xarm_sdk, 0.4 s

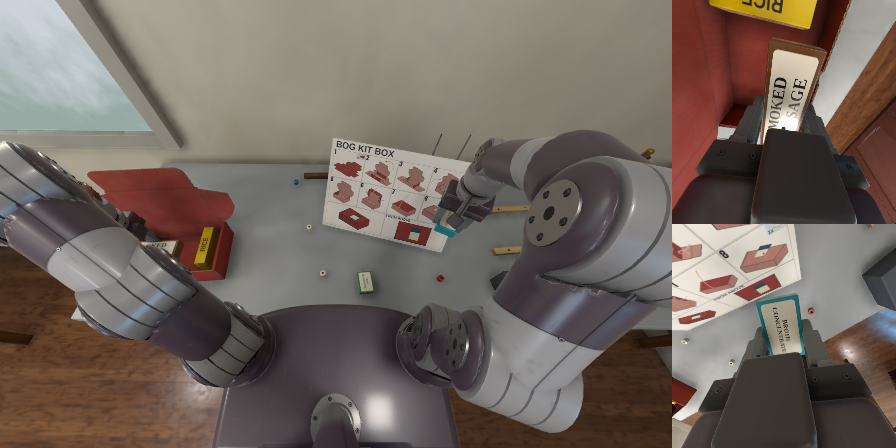R 344 -286 221, 9 -3 -100, -47 -88 -2, 49. L 308 525 129, 0 0 -100, -100 -7 0, 55. Base. Head 0 57. Camera 11 1 722, 54 0 -84, 0 -100 0
right.set_servo_cartesian([344.5, -286.3, 220.9, -179.1, -5.6, -27.9])
right.set_gripper_position(443)
left.set_servo_cartesian([307.6, 524.7, 128.9, 179.9, -0.1, -86.2])
left.set_gripper_position(493)
base.move(0.0, 0.0, 0.0)
head.move(0.1, 57.0)

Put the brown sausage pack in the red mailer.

right.set_servo_cartesian([344.4, -286.2, 221.3, -179.0, -5.6, -27.9])
right.set_gripper_position(428)
left.set_servo_cartesian([305.9, 525.0, 70.0, 179.9, -0.1, -86.1])
left.set_gripper_position(475)
